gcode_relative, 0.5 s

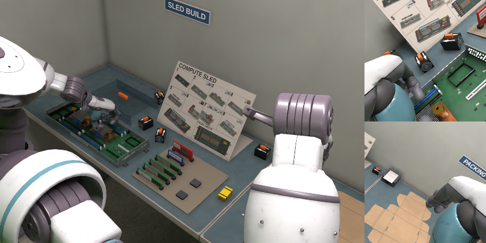R 429 -545 531, 0 0 -100, 100 0 0, 119, tips 21 -14 152, 30 130 154, 6 130 155. L 608 379 64, 0 0 -100, -98 19 0, 16, tips 24 -33 133, 26 -84 135, 9 -54 93. Base. Camera -206 -756 1133, 60 52 -60, 67 -75 2

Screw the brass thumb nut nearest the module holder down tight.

T2 G91 G1 X-3.7 Y-13.2 Z-14.9 A0.0 B-0.4 C19.8 S16.3
